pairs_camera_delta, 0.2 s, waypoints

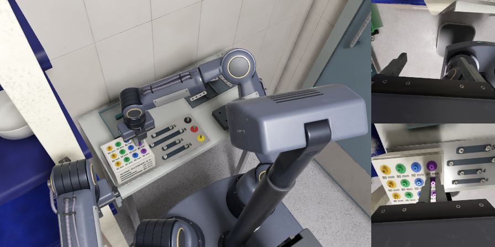R -162 61 1113, -4 54 84, 85 -42 31, 9. L -227 229 819, -4 54 84, 85 -42 31, 110. Base. Camera 1944, 4 -54 -84

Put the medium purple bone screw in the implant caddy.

R: position x=+0 y=+3 z=+5 rotation rx=+0.0 ry=+0.1 rz=+0.0 grip=-9 | L: position x=+0 y=+0 z=+0 rotation rx=+0.0 ry=-0.1 rz=+0.1
